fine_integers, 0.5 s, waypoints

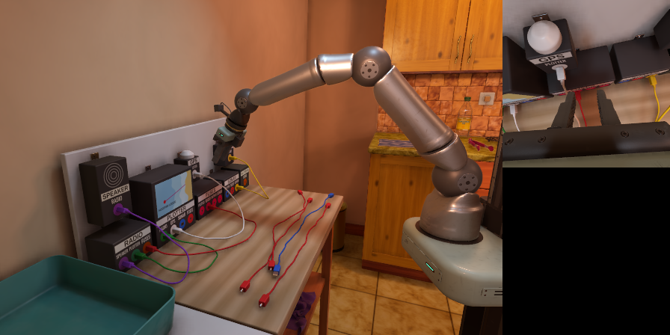R 712 -210 201, 45 -25 -86, -49 -87 0, 31. Base. Camera 569 856 454, 3 -96 -26, -100 -3 -1
71180,-20977,20117,28059,-7394,7783,3097,0,0,0

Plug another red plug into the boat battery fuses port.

53546,-30408,15877,24613,-13598,6657,3097,4,-1,-1
